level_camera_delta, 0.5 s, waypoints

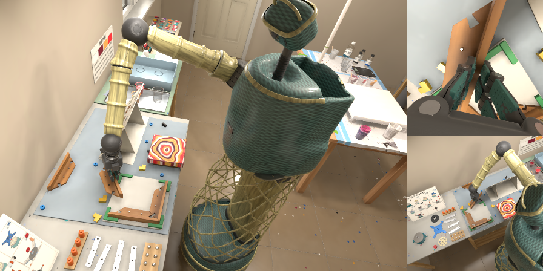R -256 1154 866, -1 100 1, 87 1 50, 11. Base. Camera 2067, 11 68 72, 99 -16 0

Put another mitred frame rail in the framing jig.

R612494548502417500489 B500500500
